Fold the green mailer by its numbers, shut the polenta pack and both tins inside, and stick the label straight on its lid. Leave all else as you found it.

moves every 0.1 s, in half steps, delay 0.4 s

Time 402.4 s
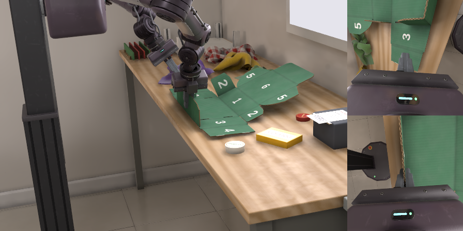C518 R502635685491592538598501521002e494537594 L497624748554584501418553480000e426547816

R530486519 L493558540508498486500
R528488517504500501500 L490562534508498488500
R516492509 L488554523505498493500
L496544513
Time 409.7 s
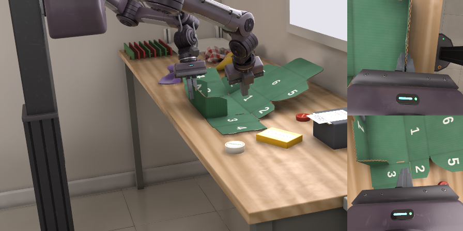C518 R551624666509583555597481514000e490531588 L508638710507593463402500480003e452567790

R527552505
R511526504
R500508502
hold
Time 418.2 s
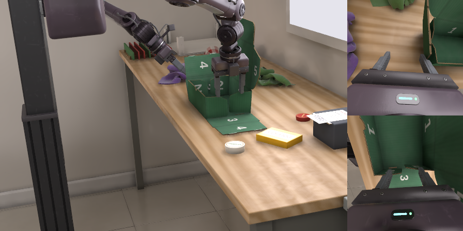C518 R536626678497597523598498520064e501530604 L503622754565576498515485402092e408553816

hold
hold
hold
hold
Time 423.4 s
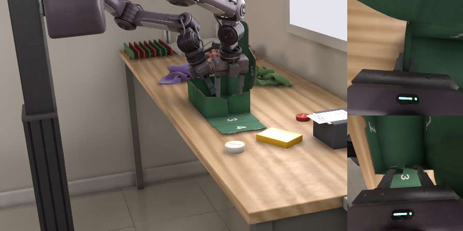C518 R536626677496597522598500520064e502529605 L527640735537593508520500402009e450571787

hold
R484494493498500502490 L499524496
R478468490500504502482 L500514498
R484470481509526494500 L498512500
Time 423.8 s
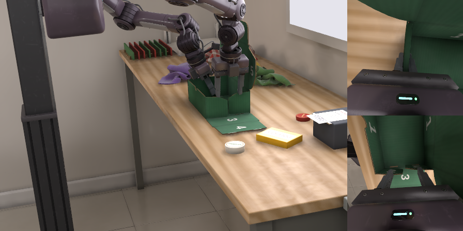C518 R536626677495597523598500520064e502529605 L527641735538592508520500402009e450571787

R483490465516550489475
R481502457520560486500 L496510499500500502500
R483504456520562486492e427506418
R486506458522562486500e428502434
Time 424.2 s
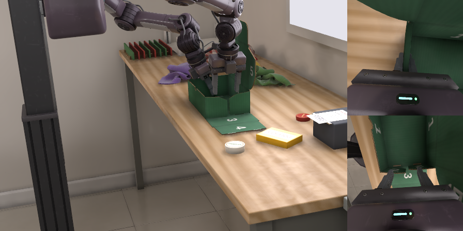C518 R533622676496597524599500517055e500528602 L527641735538592508520500402009e450571787

R486506458522560486492 L496510501
R485506456520560486500 L496510501496500501500
R483506456520560486492 L496510501494500501500
R483506456520560486500 L494510501492500502500
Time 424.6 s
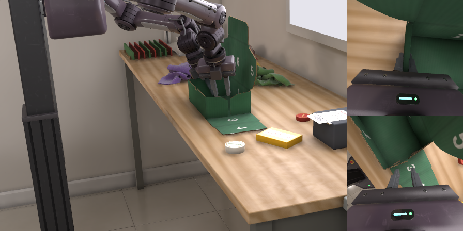C518 R529622666519592534595491471029e486530583 L527641735538592508520500402009e450571788

R485506454520560486487 L494510501492500500500
R485512452521560484500 L494510503492500502500
R482522448519558484500 L494510503492500502500
R482552447516548489500 L494510503492500502500
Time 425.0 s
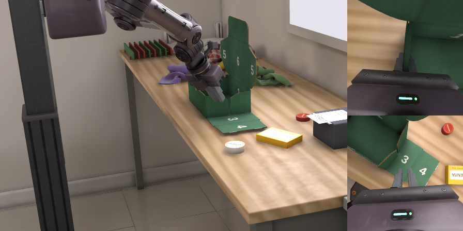C518 R526624656545583533570490430013e470530572 L527641735538592506520498402009e449571788

R483578452513536491500 L496510501492500502500
R490572469505518495500e533540522 L496510501
R499550486502506498500
R525524501
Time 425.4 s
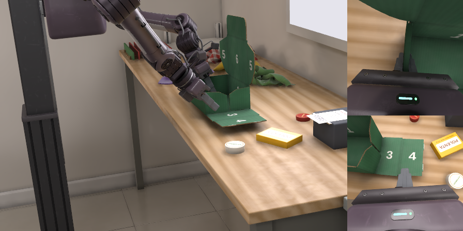C518 R522628645565574519532497405000e461531568 L527641735539592501520492402009e447571791

R543508510
R529500511 L496512501503500504500
R503498507 L496512501509500506500
L496514499511500506500
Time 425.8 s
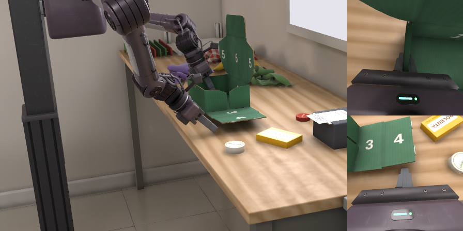C518 R521642638569571514520500402000e467538572 L527641735540592499520490402009e446570792

R496500503 L496514499511500506500
hold
hold
hold
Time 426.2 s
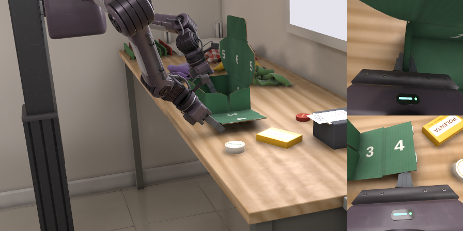C518 R526643640569571514520500402000e469540573 L527641735539592504520495402009e447571790

L496514501501502504500
hold
R499498504
hold
hold
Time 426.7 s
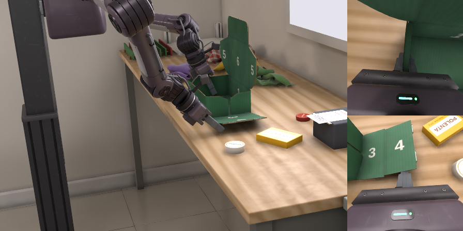C518 R526643640569571514520500402000e469540573 L527641735538592508520499402009e449571788

hold
R504480501500498498516
R508458500500498498540
R507444503502498502500
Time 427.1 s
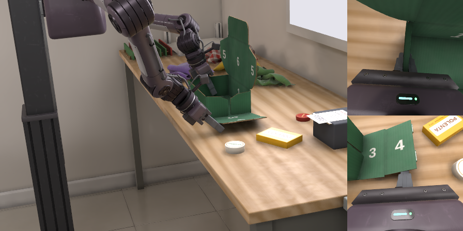C518 R526643640569571514520500402000e469540573 L527641735538592508520500402009e449571787

R500438512505498505540 L494514503
R495440529510496508540
R493448540512494512540
R493462548517492515540
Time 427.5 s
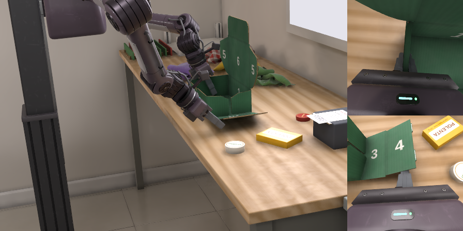C518 R527638640569571514521500402000e467538572 L527641735538592507521499402009e449571787

R490474553518490517540
R489486551516492519540
R497488547512494518500
R540462547505494515500
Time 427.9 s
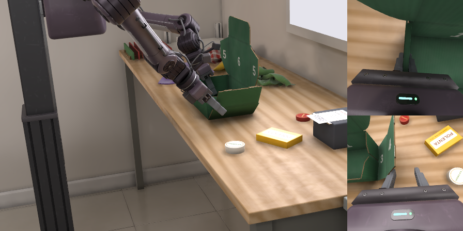C518 R526626644564574521523508403056e461530568 L527641735538592508521500402009e450571787

R581434550496498513500e575498539
R569454562488502512500e599504558
R535494575481504510500e609514581
R509532569479506506500e599524589 Le506496499
